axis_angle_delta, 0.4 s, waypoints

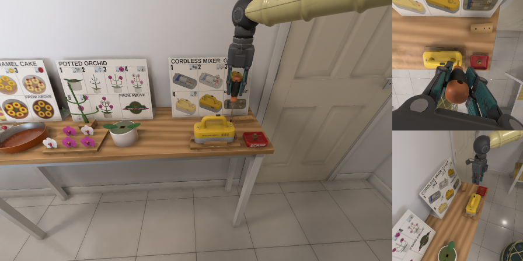R 753 -39 252, 2 0 -100, -6 -100 -1, 30. Camera 136 13 515, 78 12 -61, 16 -99 0

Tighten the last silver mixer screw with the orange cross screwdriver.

position: -0.2 0.0 -0.1; rotation: -0.02 0.00 1.00 52.4; gripper: 2.1
